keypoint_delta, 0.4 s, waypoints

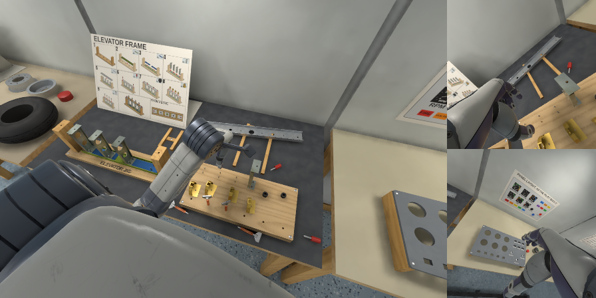R 580 143 -54, 0 100 0, 56 0 83, 96, tips 15 -12 123, 21 106 124, 4 106 125, -13 107 122, -28 104 102. L 1 520 378, -1 100 0, -31 0 -95, 39, tips 15 -9 124, 15 -84 125, 6 -44 74, -10 -40 66, -22 -39 59. Base. Camera 700, 0 79 62, 100 0 0

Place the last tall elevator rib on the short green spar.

R500500500500500500500500500 L598490477501500495505499504t500500500i500500500m500500500r500500500l500500500 B500500500
